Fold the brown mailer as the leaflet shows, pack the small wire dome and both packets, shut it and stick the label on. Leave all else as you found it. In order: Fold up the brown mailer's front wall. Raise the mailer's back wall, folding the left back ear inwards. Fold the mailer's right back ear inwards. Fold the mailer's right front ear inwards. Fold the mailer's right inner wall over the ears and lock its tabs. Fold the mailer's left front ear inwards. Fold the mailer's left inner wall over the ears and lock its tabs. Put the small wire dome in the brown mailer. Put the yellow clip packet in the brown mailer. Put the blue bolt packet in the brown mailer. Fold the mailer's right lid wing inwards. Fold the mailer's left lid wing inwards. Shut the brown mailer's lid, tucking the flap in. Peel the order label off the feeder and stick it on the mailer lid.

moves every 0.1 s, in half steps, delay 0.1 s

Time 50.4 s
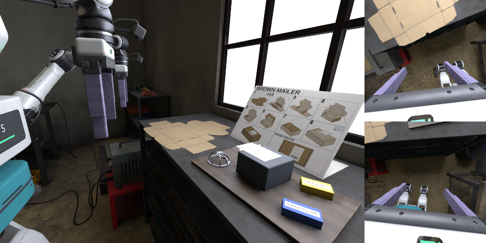C516 R456527341500600500526500403128e418475278 L429534447500600500526500403128e357486457

hold
R500496500 L500496500
R500486500e500486500 L500486500e500486500
R500470500e500468500 L500470500e500470500
R500458500e500458500 L500458500e500458500
R500450500e500456502 L500450500e500454498
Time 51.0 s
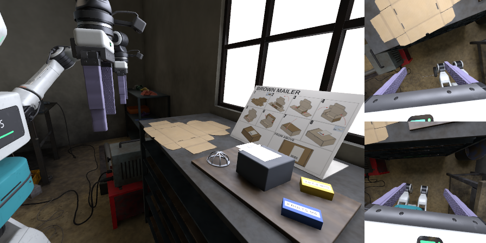C516 R456523341500600500526500403128e418471278 L429529447500600500526500403128e357483457

R500448500e500456504 L500448500e502454496
R500454500e500458502 L500452500e500456498
R500458500e500458500 L500458500e500458500
R500462500e500458500 L500462500e500460502
R500460500e500460500 L500460500e500460500
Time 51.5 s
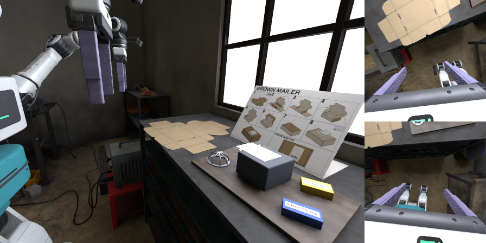C516 R456510341500600500526500403128e418460278 L429516447500600500526500403128e357471456

R500460500e500460500 L500462500e500460500
R500460500e500460500 L500460500e500458500
R500462500e500460500 L500460500e500460500
R500464500e500460498 L500462500e500462502
R500470500e502460496 L500472500e498464504
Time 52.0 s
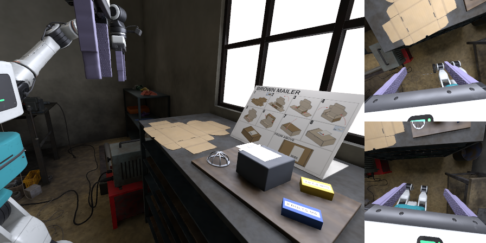C516 R456499341500600500526500403128e418448278 L429505447500600500526500403128e357460456

R500484500e502474496 L500486500e498476504
hold
hold
hold
hold
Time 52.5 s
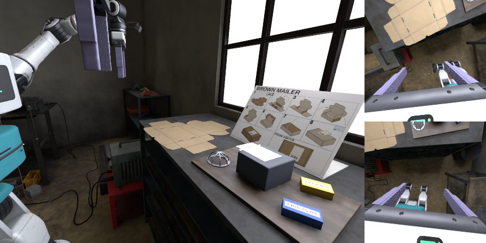C516 R456496341500600500526500403128e418443278 L429503447500600500526500403128e357455457

L500498500
L498498502
L495498508500498498500
L490496517
L483496524500496498500
L477496530500494496500e469504511
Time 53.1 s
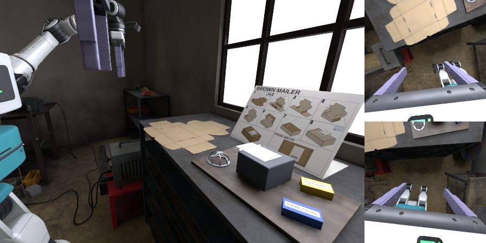C516 R456496341500600500526500403128e418443278 L428502450501600500527500404128e356455458

L470496535500492496500e460504512
L465496540501492494500e456510513
L463500546501492494500e452516517
L459506546501492494500e450522519
L455510545499492494500e445526520
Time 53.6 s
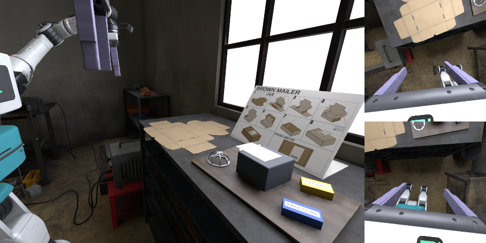C516 R456496341500600500526500403128e418443278 L419502460506600501534498406128e345458461

L451516543497492494500e443534522
L451522541495494493500e445542522
L456530535493496493500e447550522
L461538526493498493500e453556523
L468546517491500493500e459564524
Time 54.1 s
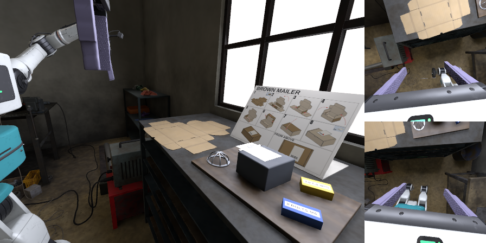C516 R456496341500600500526500403128e418443278 L405509471515599496539490408128e327472469

L475552507489504493500e467570523
L486558496489508493500e478572520
L498562482489512493500e490576519
L510562467487516493500e502578518
L521560454487522493500e516578518
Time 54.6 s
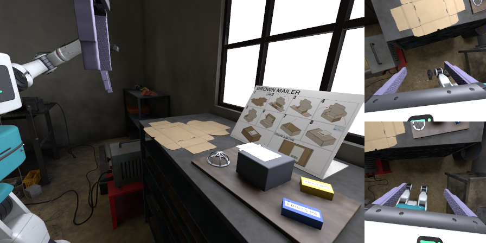C516 R456496341500600500526500403128e418443278 L402523470521597484531478407128e321489474

L533558441487528493500e530576515
Re500500500 L540552426489532493500e545572513
L544544414491536491500e555566510
L549532403495540489500e570556508
L548524397499542490500e574544504
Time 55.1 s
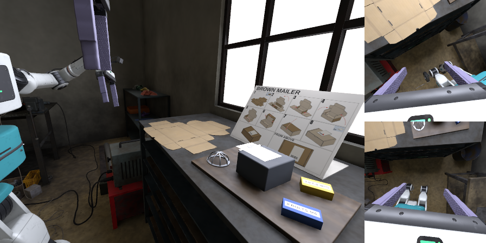C516 R456496341500600500526500403128e418443278 L413537451521592468501467405128e331509478

L544512394501544488500e581530499
L538506392505546489500e585518495
L532502393509546487500e585504491
L526498396513546487500e586494487
L517496403515546488500e582482483
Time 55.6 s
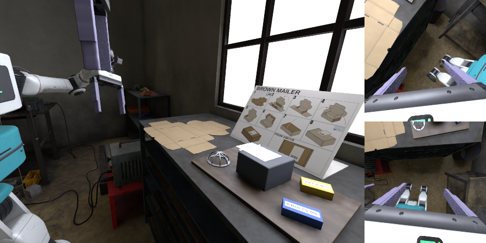C516 R456496341500600500526500403128e418443278 L423540422516593466459475412128e354516477

L510496411517544488500e577470480
L503498420522542486500e573462476
Re498502500 L500498432524540487500e567460473
Re498500500 L496498441523536488500e559456472
L493502451523534490500e551454471
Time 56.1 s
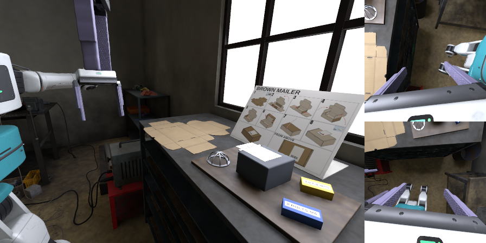C516 R456496341500600500526500403128e418443278 L425539400516597480425498433128e375508471

L490504461523530490500e543454471
L491504469523526490500e538452470
L492504477523524492500e531454473
L494504483521522494500e525458475
L493504489519518494500e519464478
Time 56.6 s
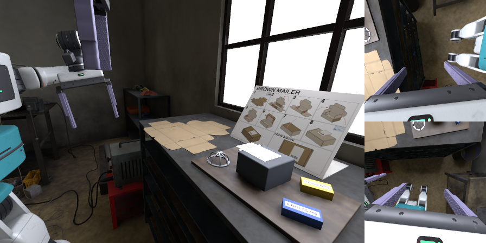C516 R456496341500600500526500403128e418443278 L423540391520598497411517457128e387495463

L495502493515514496500e512468481
L496502496513510495500
L498502496510508497500e509480487
L498502498506506499500
hold
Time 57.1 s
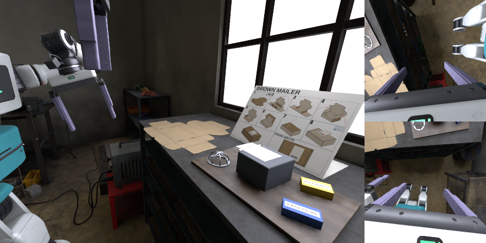C516 R456496341500600500526500403128e418443278 L422541389524597508408526470128e391487458

hold
L500500500500500500500
hold
R500504504502502502500
R499510510504506504500
R496518516508510505500
R496524520509512507500
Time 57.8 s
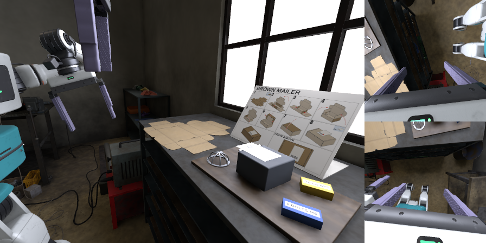C516 R456497342498600501524502403128e419444278 L422541389525597508408526471128e392487457

R493528523511516511500
R493532529512520515500e527522489
R488536535516524518500e530526485
R486540539516528520500e528528485
R483540542517532524500e530530485
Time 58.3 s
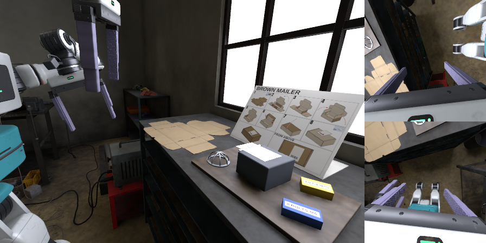C516 R453505350488598513507514401128e424448276 L422541389525597508408526471128e392486457

R479540548517536528500e532534483
R476540550518542534500e532540481
R474538551518546538500e532544479
R474534551515550544500e535548478
R474530553513554550500e535552478
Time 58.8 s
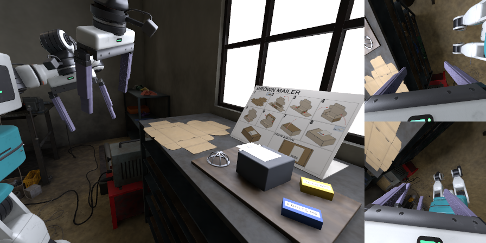C516 R448516362470588536465525410128e432458272 L422541389525597508408526471128e392487457

R474528553512556556500e533556475
R476522552509558561500e529560473
R483518548504562569500e525562471
R489514545502564575500e523566470
R495512542499564580500e520572466
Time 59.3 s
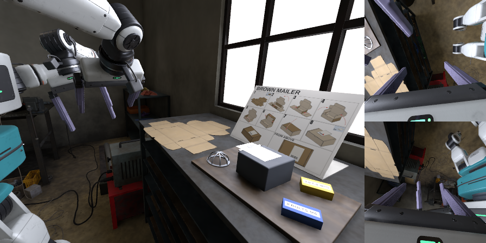C516 R441523377456563563417497445128e441473265 L422541389525597508408526471128e392487457

R502514534497564586500e514572463
R511514527496564592500e508570463
R521506524493564598500e504564466
R535480532493562600500
R548436543495560600500
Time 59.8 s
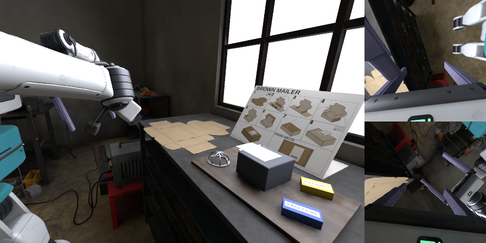C516 R443526386463531588432426498128e444491256 L422541389525597508408526471128e392487457

R555404552497556598500
R555396550499554599500e494450517
R554408542499552600500
R551424530499550600500
R546440521499548600500
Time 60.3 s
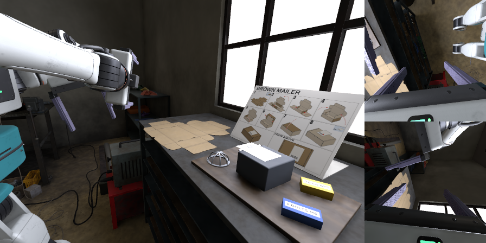C516 R457504398494513599525404514128e443483259 L422541389525597508408526471128e392487457

R539458514499548602500
R532476505501550603500
R523490496499550599500
R513504489497552596500
R508520485496554590500e477454522
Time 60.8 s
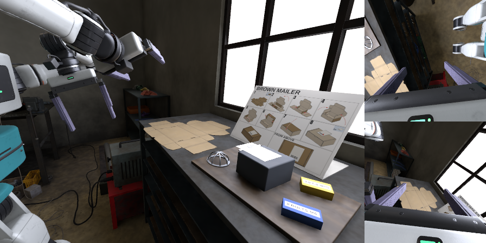C516 R467494401524524594593467485128e438468264 L422541389525597508408526471128e392487457

R508542485489556577500e484462534
R511556487480552558500e493474549
R507562489473544543500e502486557
R500564484470538535500e506496555
R495566475471534529500e513508550
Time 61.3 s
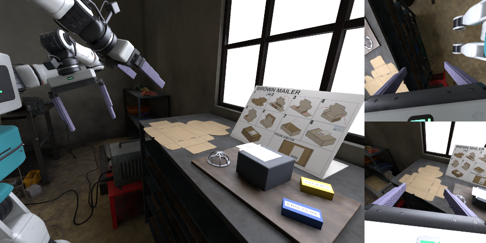C516 R469505397540556572578520440128e435460274 L422541389525597508408526471128e392487457

R496570467473528525500e522526539
R500570462473524523500e529540529
R501568458476520521500e532550524
R499564458476518519500e530552519
R497558457478518520500e526550517
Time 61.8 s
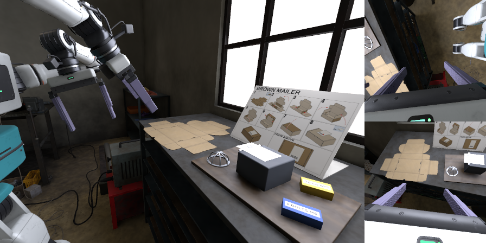C516 R468524389539581543554518418128e441467284 L422541389525597508408526471128e392487457

R493550457478516518500e520546516
R490544459480514516500e519544514
R488540462482512516500e515540512
R488534464482512514500e513536511
R489528469485510512500e511534511
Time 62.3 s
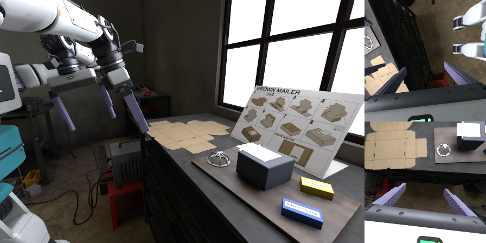C516 R466537377529593522539509408128e446480288 L422541389525597508408526471128e392487457

R491522473487508511500e507526507
R490520477489506509500e505522507
R492514481491504507500e505520507
R495510487494502503500
R497506492496502502500
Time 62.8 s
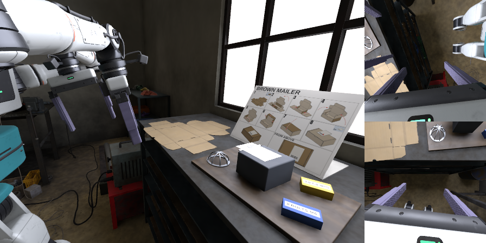C516 R463543370521597509532501405128e449487290 L422541389525597508408526471128e392487457

hold
hold
hold
B500500503
B500500510
B500500519
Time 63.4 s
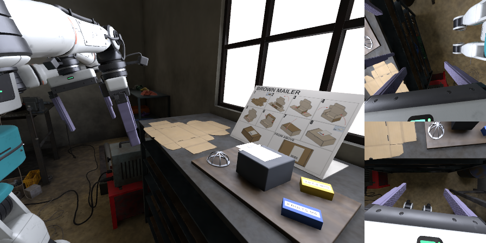C516 R463544369520598507532500405128e449487290 L422541389525597508408526470128e391487457

B500500529
R500502502 L500500502 B500500538
B500500547
B500500555
B500500562
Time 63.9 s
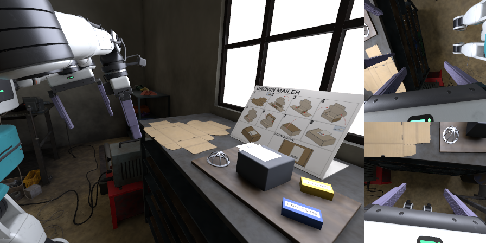C516 R457544386519598509545500410128e455488308 L414541400523597511413526458128e371487463

R498498502 L498500500 B500500568
B500500572
B500500576
L500500502 B500500579
B500500581
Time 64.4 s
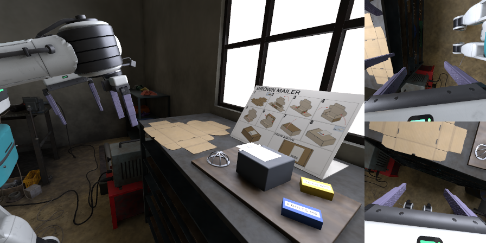C516 R443544411516598513565500424128e459487333 L397541414520597516426526438128e344487466

B500500581
B500500579
B500500577
B500500574
B500500570
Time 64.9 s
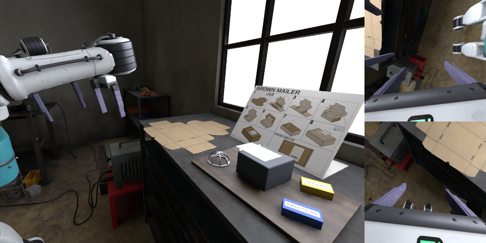C516 R414544439511598518586500449128e454487373 L370541427514597522450526417128e299487457

B500500564
B500500557
B500500550
R502500500 L502500498 B500500542
B500500533
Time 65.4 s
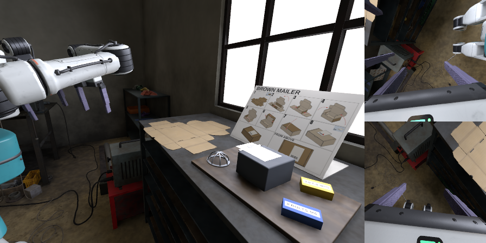C516 R392544451507598520595500467128e447487392 L351541430509597524468526409128e279487447

B500500523
R502502498 B500500514
L502500500 B501500504
R502500500 B506500493
B514500480
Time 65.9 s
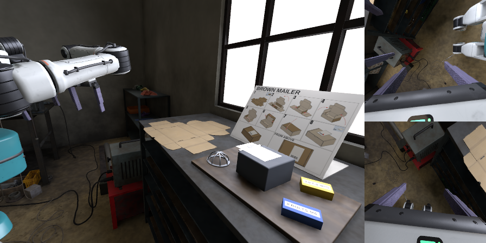C516 R384544454506598521597500475128e443488400 L345541430507597525475526407128e271487442

B523499468
R504502502 B531499458
B538498449
L502500500 B545498440
B550497433
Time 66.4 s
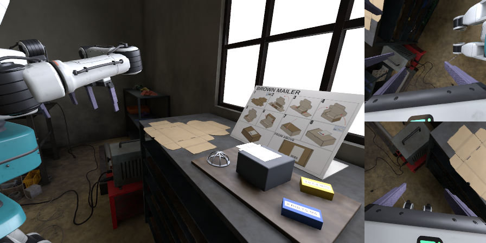C516 R403544461508598520593500463128e455488399 L361541442510597524463526411128e290487463

R502502500 B553496427
R502500498 L502500500 B556496424
B557496423
B556496423
B554496426
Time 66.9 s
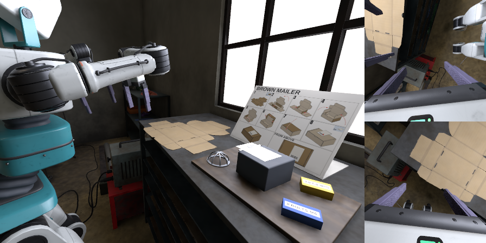C516 R447544467513598517579500439128e480488393 L402541460516597520440526424128e339487500

B551497430
B547497436
B541498444
B534498453
B526499464
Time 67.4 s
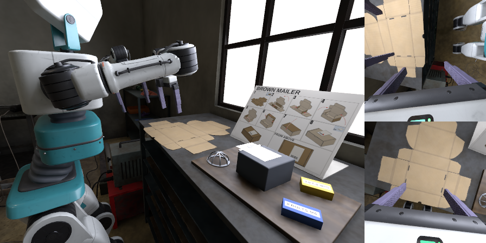C516 R488544461517598513561500421128e500488382 L442541467520597515423526442128e391487521

R498500500500500500500 B518499475
R496500502 B510500487
R496498502 L496500502
hold
hold
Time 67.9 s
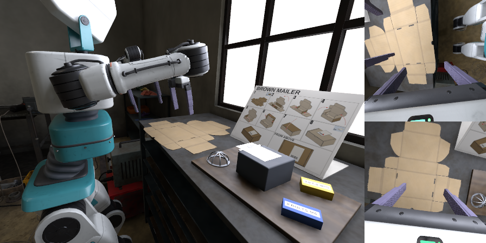C516 R500544457517598512554500416128e506488377 L455541467522597514418526448128e408487525

hold
hold
hold
hold
R502546502500500500467 L502546502500500500460
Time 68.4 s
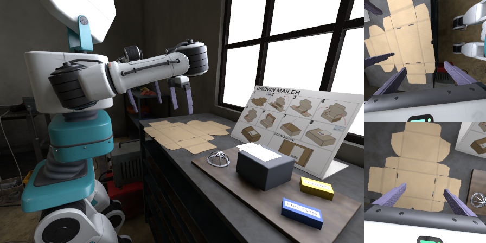C516 R499544457518598512554500416128e506488377 L454541467522597514418526448128e408487525

R506594505 L504592504500500500460
R507614507 L504610504500500500460
R506606505 L502600502
R502586502e504540500 L500560502
R500566502500498500500e502528500 L500520500500500500471
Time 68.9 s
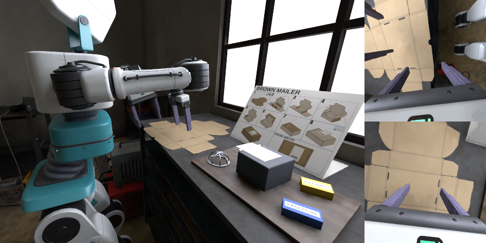C516 R501568459517598511554500416095e508499378 L455564467522597514418526448099e410499526

R500548502e500518504
R500538500e500520504
R500522500e500512502
R498518498
R491520493500502500500
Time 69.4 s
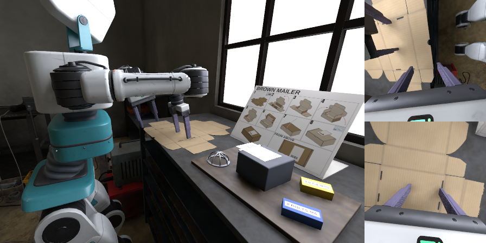C516 R501576459518598512555500417094e508504379 L455565467522597514419526448080e410500526

R481520488
R470520483498504504500
R468522482
R479528488496502504500
R491534493
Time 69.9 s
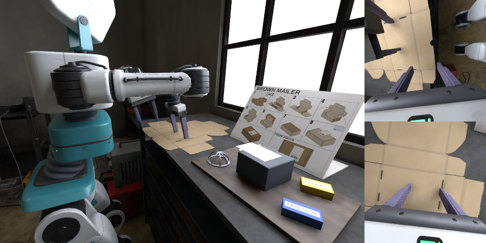C516 R497576457520597513553500415095e508504378 L455565467522597514419526448080e410500527

R495534493494502503500
hold
R495534493
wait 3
L504500504
hold
